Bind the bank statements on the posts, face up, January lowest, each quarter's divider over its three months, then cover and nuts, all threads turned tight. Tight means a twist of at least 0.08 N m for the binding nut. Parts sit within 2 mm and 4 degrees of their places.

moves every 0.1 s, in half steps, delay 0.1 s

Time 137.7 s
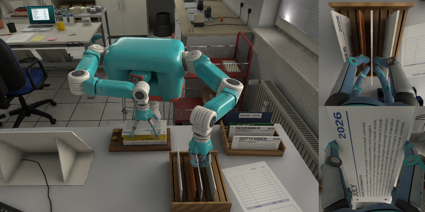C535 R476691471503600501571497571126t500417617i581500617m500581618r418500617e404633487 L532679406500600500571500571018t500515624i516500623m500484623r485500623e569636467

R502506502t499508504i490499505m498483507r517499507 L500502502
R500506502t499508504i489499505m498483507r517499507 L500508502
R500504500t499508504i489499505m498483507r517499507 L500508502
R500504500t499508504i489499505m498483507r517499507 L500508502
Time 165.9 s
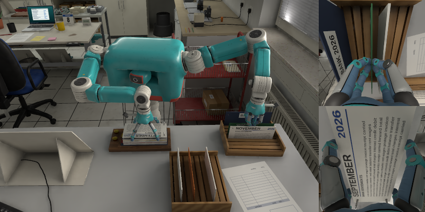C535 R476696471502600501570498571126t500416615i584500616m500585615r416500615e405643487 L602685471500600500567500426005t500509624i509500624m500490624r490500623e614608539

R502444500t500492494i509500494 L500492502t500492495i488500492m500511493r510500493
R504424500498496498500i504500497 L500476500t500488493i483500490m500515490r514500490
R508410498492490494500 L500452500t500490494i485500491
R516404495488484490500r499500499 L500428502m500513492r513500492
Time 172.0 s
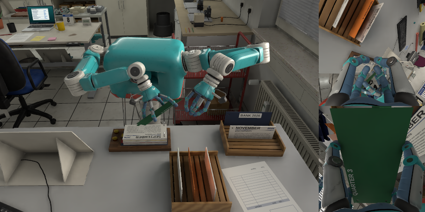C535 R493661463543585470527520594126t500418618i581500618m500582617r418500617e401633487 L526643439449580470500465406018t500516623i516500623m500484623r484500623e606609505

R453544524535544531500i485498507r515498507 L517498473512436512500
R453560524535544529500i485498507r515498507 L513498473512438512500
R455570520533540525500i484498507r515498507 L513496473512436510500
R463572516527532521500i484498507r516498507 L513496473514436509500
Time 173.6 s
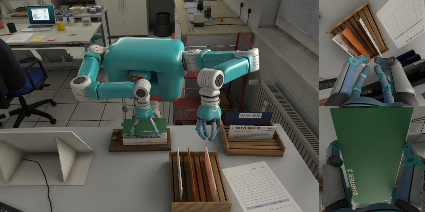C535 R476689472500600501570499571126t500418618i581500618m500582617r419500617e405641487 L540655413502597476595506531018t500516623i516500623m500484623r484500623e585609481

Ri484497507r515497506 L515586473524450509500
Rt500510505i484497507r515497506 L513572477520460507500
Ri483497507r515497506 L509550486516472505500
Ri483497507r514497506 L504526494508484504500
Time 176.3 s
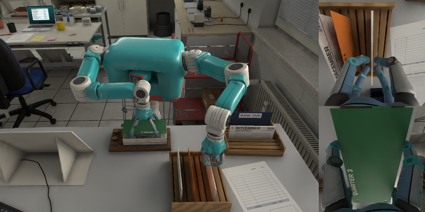C535 R475690471500600499571501571126t500418618i581500618m500582617r418500617e405641487 L543678406500600500571500571018t500516623i516500623m500484623r484500623e575621471

R502506502i483497507m501490505r514497506 L502508502
R500504502i483497507m501490505r514497506 L502508500
R500504502i483497507m501490505r514497506 L500508500
R500504502i483497507m501490505r514497506 L500508502
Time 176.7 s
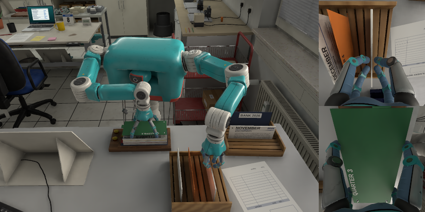C535 R475692471500600499571500571126t500418618i581500618m500583617r418500617e405642487 L544681406500600500571500571018t500516623i516500623m500484623r484500623e575621471

R500504502i483497507m501490505r514497506 L500508502
R500504502i483497507m501490505r514497506 L500508502
R500504502i483497507m501490505r514497506 L500508502
R500504500i483497507m501490505r514497506 L500508502
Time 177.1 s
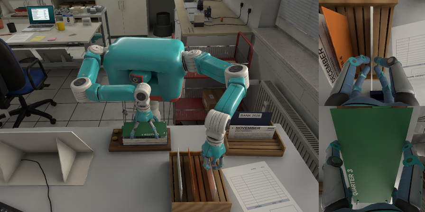C535 R475693471500600499571501571126t500418618i581500618m500583617r418500617e405643487 L544683406500600500571500571018t500516623i516500623m500484623r484500623e575623471

R500504502i483497507m501490504r514497506 L500508502
R500506502i483497507m501490504r514497506 L500506500
R500506502i483497507m501490504r514497506 L500504500
R500506502i483497507m501491505r514497506
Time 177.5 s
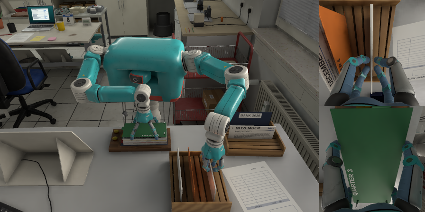C535 R475695471500600499571501571126t500418618i581500618m500582617r418500617e405644487 L544685406500600500571500571018t500516623i516500623m500484623r484500623e575624471

R502504502t501511505i482497507m501491505r514497506
Ri482497507m501490505r514497506
R500500502i482497507m501490505r513497506
Rt501511505i482497507m501490505r513497506
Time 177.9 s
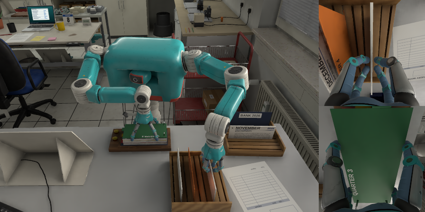C535 R476696471500600499571501571126t500418618i581500618m500583617r418500617e405645487 L544686406500600500571500571018t500516623i516500623m500484623r484500623e575624471

Ri483497506m501491504r513497505 Lt500499500i499500500r501500500
R500496502t500505502i492499504m501496502r506499503 Lt500495500i495500500m500504501r506500500
R500492502t500499500i501500500m500501500r499500500
R500492502t500498499i502500499m500502499r498500499 Lt500495500i494500500m500505500r506500500
R500492502t500497498i502500498m500502498r498500498 Lt500495500i494500500m500506500r506500500
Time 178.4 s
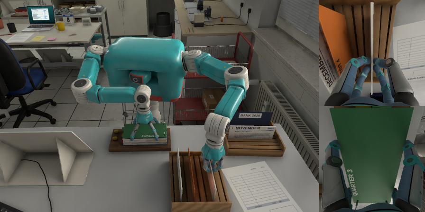C535 R475696471500600499571501571126t500416617i583500617m500584616r416500616e405645487 L544686406500600500571500571011t500511623i512500624m500487624r489500624e575624471

R500486500t500497497i503500497m500503497r497500497 Lt500495500i499500499m500506499r506500499
R500476500t500492493i509500493m500509493r491500494 Lt500498499i495500498m500504498r505500498
R500458502498500500500t500489491i513500491m500512492r488500492 L500494502t500495496i489500494m500509494r510500494
R502438502498498500500t500493494i509500494m500508495r492500495 L500490502t500491494i484500491m500514491r515500491
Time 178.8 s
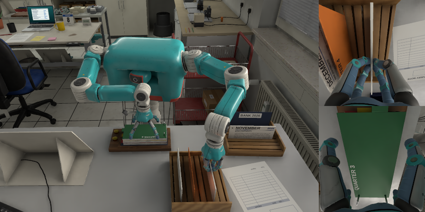C535 R475692471500600499571501571126t500410612i589500613m500590612r410500612e405643487 L544686406500600500571500571007t500510624i511500624m500489624r491500624e575624471

R502420502498496498500m500503498 L500470502t500490494i483500490m500515491r516500490
R504406500494494496500 L500448502i485500491
R506402498492488494500 L500422504
R510404498490484490500e496434502 L500400504
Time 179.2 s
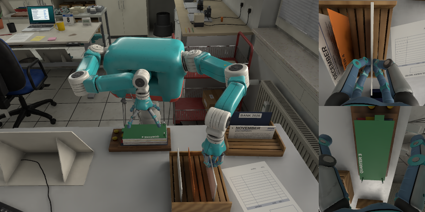C535 R476674471502600495568502573126t500405607i594500609m500595608r404500608e405634487 L543678406500600500571500571005t500508623i509500623m500491623r492500623e575621471

R510418498486482489500e488436504 L500392502500502500500
R510436498486480489500 L498394504
R512460496486480489500 L496412508500510502500
R514480493486480489500 L494436512502522504500
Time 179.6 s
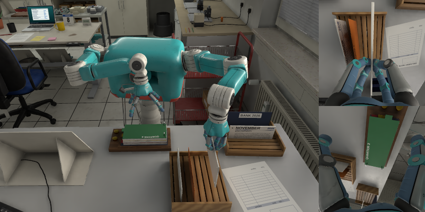C535 R478659470510599487559504581126t500405607i594500609m500595608r404500608e403622487 L543658406500600500571500570005t500508623i509500623m500491623r492500623e573612472

R512490494486480489500 L493460518502536504500
R510492496486482489500 L487480525500550506500
R512494496486482489500 L485492529498558510500
R512494496486480489500 L483498531498562510500
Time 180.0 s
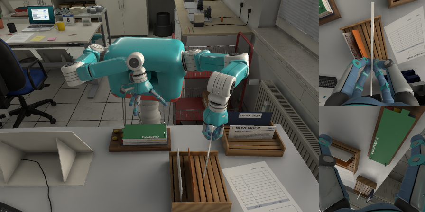C535 R481656468523595478545510589126t500405607i594500609m500595608r404500608e400622487 L541649410496600502590503544005t500508623i509500623m500491623r492500623e573609474

R510494496486480489500 L483498531496562510500
R510494496486480489500 L481498533496564512500
R512494496486480489500 L483498533496564512500
R512494494486480489500 L483496531494562510500e519500513
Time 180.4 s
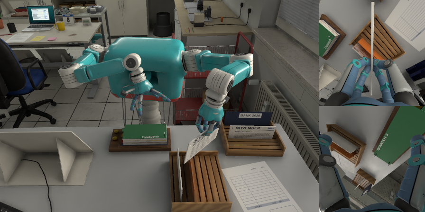C535 R484656466533590472534516593126t500405607i594500609m500595608r404500608e397624487 L537649416489599503599511503005t500508623i509500623m500491623r492500623e579610476

R512494494485480487500 L483496531492562512500
R512494496485480487500 L483496533492562512500
R512494496486480489500 L483498533490562512500
R510494494486482489500 L483496531488562512500
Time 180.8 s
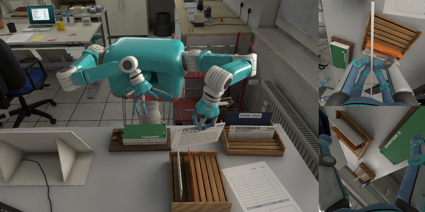C535 R487655464547582468519526595126t500405607i594500609m500595608r404500608e393628487 L533649424481598505585519451005t500508623i509500623m500491623r492500623e583611479

R510494494486482489500 L483496531488562512500
R512494496484480489500 L483496533489562514500
R512494496486480489500 L483498533487562515500
R512494494485480487500 L483498531485562515500
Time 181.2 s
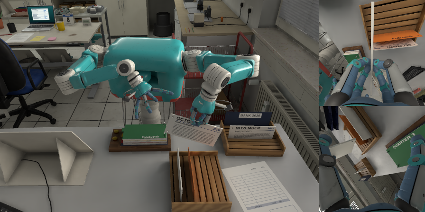C535 R490654463558574467508536593126t500405607i594500609m500595608r404500608e390632488 L529649431474596507551520417005t500508623i509500623m500491623r492500623e587613481

R512494494485480487500 L483498531485560515500
R512494494486480489500 L483498531483560515500
R512494494486480489500 L483496533481560515500
R510496496486480489500 L483496533481560515500
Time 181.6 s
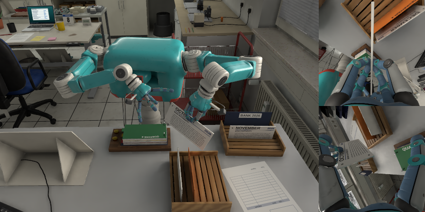C535 R492653461568566468499544590126t500405607i594500609m500595608r404500608e387637488 L526649436468594509512513402005t500508623i509500623m500491623r492500623e591616483

R510496494486480489500 L483498531479560515500
R512494494486480489500 L483498531479560515500e512504512
R512494496486482489500 L483498533479558515500
R512494496488484488500 L483496533477556517500
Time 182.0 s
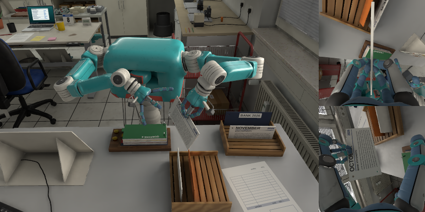C535 R495652459579555473489556582126t500405607i594500609m500595608r404500608e386642489 L522649444461591511461494408005t500508623i509500623m500491623r492500623e594618486

R518500495492488492500 L483496531477556517500
R530510493494492496500 L483498529475554517500m501513493
R542520490496494498500 L487498527479548515500
R552526488498498498500 L491496520482536511500
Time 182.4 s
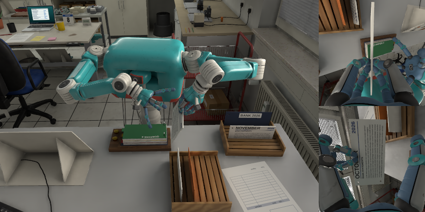C535 R500653457584550477485562577126t500405607i594500609m500595608r404500608e388646489 L518649451454588513430472434005t500508623i509500623m500491623r492500623e596620488

R548524490 L493496514488522506500
R532518495 L496498508494512504500
R516508497
R506502500
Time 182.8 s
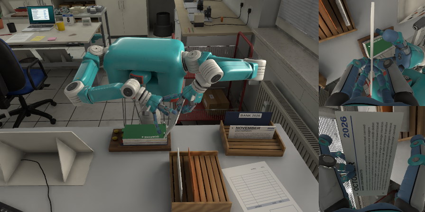C535 R509658455584549477485562577126t500405607i594500609m500595608r404500608e397649488 L516649453452586514422465448005t500508623i509500623m500491623r492500623e597621488

hold
hold
R516504497500502496500t500506505i494500503m500495503r505500502
R530512493500502492500t500513511i488500509m500488509r512500508
R524510497i488500508m500488508r512500508
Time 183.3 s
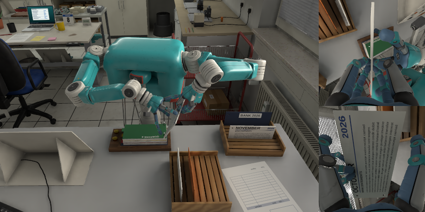C535 R509659455584549477486562577126t500405607i594500609m500595609r405500609e399650488 L516649453452586514422465448005t500508623i509500623m500491623r492500623e598621488

Rt500512508i488500508m500489507r512500508
R500498502t500498498i493500505m500490507r499500499
Rt500504502i495500503m500496503r503500502 Li486501492m501513492r515501490
Rt500508504i490500505m500491504r510500505
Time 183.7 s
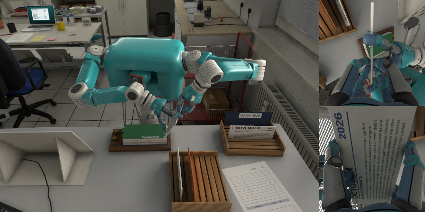C535 R513660454586546476488563577126t500416617i584500617m500584616r414500615e401651488 L516649453452587514422465448005t500508623i509500623m500490623r492500623e598621488

Rt500514507i486500506m500488505r518500509 Li486501492m501513493
Rt500514507i485500506m500487505r518500509 Li486501492m501513493r515501491
Li486501492m501513493r515501491
Rt500512505i486499505r515499507 Li486501492m501513493r515501491
Ri486499506r515499507 Li486501492m501513493r515501491
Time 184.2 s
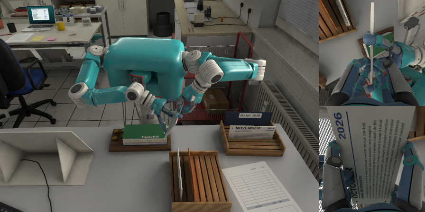C535 R513660454586546476488563577126t500417617i581500618m500581618r415500616e401651489 L517649453452587514422465448005t500508623i509500623m500490623r492500623e598621488

Lt500493496i489501494m501510494r512501493
L500492502t500498499i496500498m500504498r504500498
Ri486499506m499489505r515499507 L502490502t500501500i501500500m500499500r499500500
Rt500511506i486499506m499489505r515499507 L502490502t500502500i502500500m500498500r498500500
Ri486499506m499490505r515499507 L504488502t500503500i503500500m500497500r497500500
Ri486498506m499490504r515498507 L510480500t500504500i503500499m500497499r496500500
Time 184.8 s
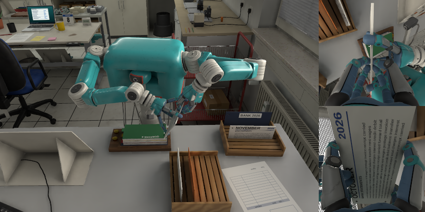C535 R513660454586546476488563577126t500418617i581500618m500581618r415500616e401651488 L517648453452586514422465448009t500510623i512500624m500488624r490500623e598621488

R500498502500502500500i486498506m499490505r515498507 L516476499500498500500t500504500i503500499m500497499r495500500
R496496504502506504500i486498506m499489505r515498507 L530478503504488498500t500503500i502500499r496500500
R488494508508510508500i486498506m499489505r515498507 L546484508506476498500t500502500m500499500r497500500
R476494513517520513500i486498506m499489505r515498506 L567490513510462498500
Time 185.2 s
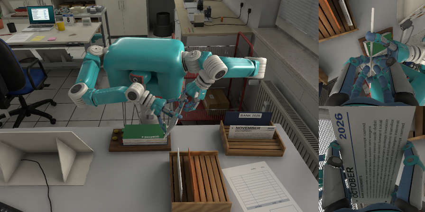C535 R513661454585547475489562578126t500418617i581500618m500582618r416500616e401651488 L520644452451587513424466445017t500514623i515500623m500484623r486500623e599619491

R467494519523530517500t500512505i486498506m499489505r514498506 L583496519514450497500
R459494524529538523500i486498506m499489505r514498506 L595498520518442495500i499500500
R453494526533544527500i486498506m499489505r514498506 L599498522518438491500
R451494526535546529500i485498506m499489505r514498506 L601496522518438489500
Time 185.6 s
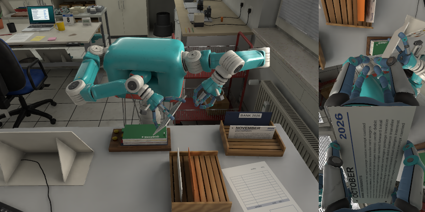C535 R506661457572562468500547588126t500418618i582500617m500582618r417500616e399646488 L538644455451587504448474418018t500515623i516500623m500484623r485500623e609614507

R451494526537544529500i485498506m499489505r514498506 L601498522518438487500
R453496526537544529500i485498506m499489505r513498506 L601508520519438485500
R453504526535544529500i485498506m499489505r513498506 L601522520519438483500
R453520524535544529500i485498506m499489505r513498506 L601544520517440479500
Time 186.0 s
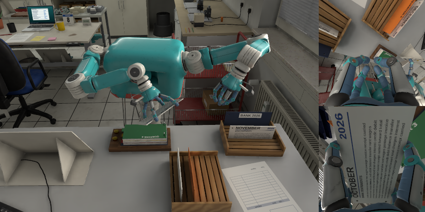C535 R494661463545583468524523594126t500418617i582500617m500582618r417500616e402636487 L560644459460592494491490401018t500515623i515500623m500484623r484500623e612607526

R451536524537544529500i485498507m499489505r513498506 L599566520517442477500
R453554522535544529500i485498507m499489505r513498506 L599584518517442475500e497490528
R455566520533542529500i485498507m499489505r513498506 L597592516517442475500
R461572518529536523500i485498507m499489505r513498506 L591588514515448475500
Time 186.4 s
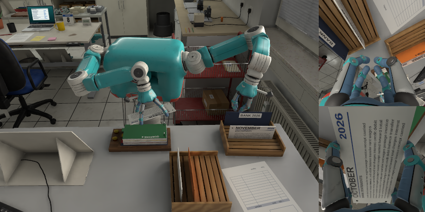C535 R483670468517597483552506585126t500418617i582500617m500582618r417500616e405635486 L583659462480598493535500406018t500515623i515500623m500484623r484500623e612603537

R469570515523528517500i485498507m499489505r513498506 L579576515515456475500
R480556509514518511500i484498506r513498506 L555554512511468482500
R490540504508510506500i484498506r513498506 L534532507506480488500
R496522504i484498506r513498506 L516514503
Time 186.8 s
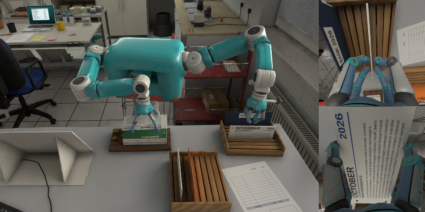C535 R476685472502600499569500572126t500418618i582500618m500582618r417500616e405642487 L600676465497600499564501423018t500515623i515500623m500484623r484500623e612603535

R498508502i485498506r513498506 L504502502500498498500
Ri485498507r513498506
Ri485498507r513498506
Ri485498507r513498506
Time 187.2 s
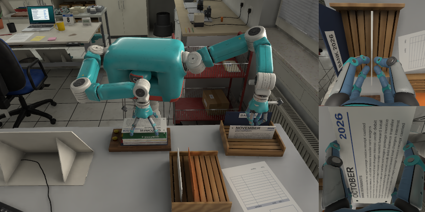C535 R475688472501600500570499571126t500418617i582500617m500582618r417500616e405644487 L603678465500600500567500426018t500515623i515500623m500484623r484500623e612604535

R502498500500500502500i484498507r513498506
Ri484498507r513498506
R500496502i484498507r513498506
Ri484498507r513498506
R500500500498498498500i484498507r513498506
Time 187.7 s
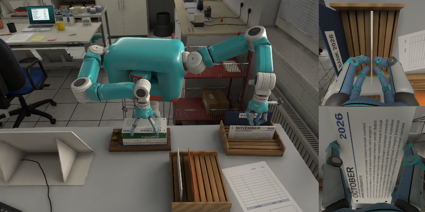C535 R476688472500600500570500571126t500418617i582500617m500582618r417500616e406643487 L603678465500600500567500426018t500515623i515500623m500484623r484500623e612604535

R500504498496498498500i484498507r513498506 L500498502
Rt500512505i484498506m500490504r513498505
R500500502498500500500i484498506r513498505
R500502502i484498507r513498506 L500502502
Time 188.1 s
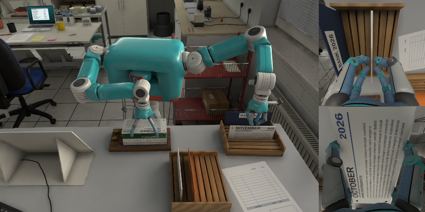C535 R475689471501600498570500572126t500418617i582500617m500582618r417500616e405644487 L602678465500600500567500426018t500515623i515500623m500484623r484500623e612603535

R500506502i484498507r512498506 L502506502
R500506502i484498507r512498506 L502510502
R502504502i484498507r513498506 L502510500
R502504502i484498507r513498506 L500508500
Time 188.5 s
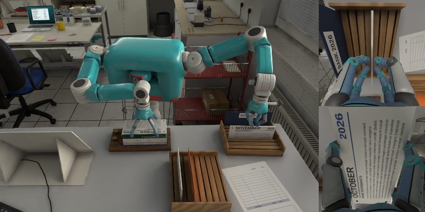C535 R475691472501600498570501572126t500419618i582500617m500581617r417500616e405645487 L603679466500600500567500426018t500515623i515500623m500484623r484500623e612604534

R500504500i484498507r513498506 L500508502
R500504500i484498507r513498506 L500508502
R500506502i484498507r513498506 L500508500
R500506502i484498507r513498506 L500510500
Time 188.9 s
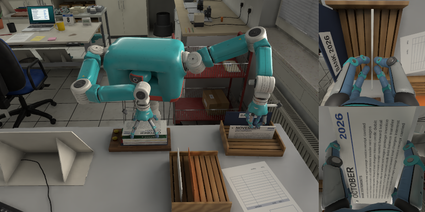C535 R476692471501600498570501572126t500419618i582500617m500581617r417500616e405645487 L603682466500600500567500426018t500515623i515500623m500484623r484500623e612604534

R500504502i484498507r513498506 L500510502
R500506502i483498507r513498506 L500508502
R500508502i483497507r513498506 L500506502
R500508502i483497507r513498506 L500504502
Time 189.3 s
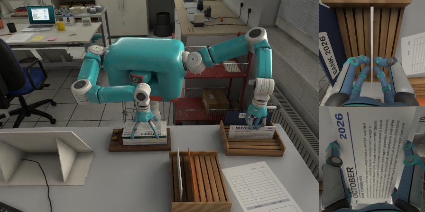C535 R476694472501600498570501572126t500419618i582500617m500581617r417500616e405646488 L603684465500600500567500426018t500515623i515500623m500484623r484500623e612605533

R500506502i483497507r512498506
Ri483497507r512498506
R500500500i483497507r513498506
Ri483497507r513498506
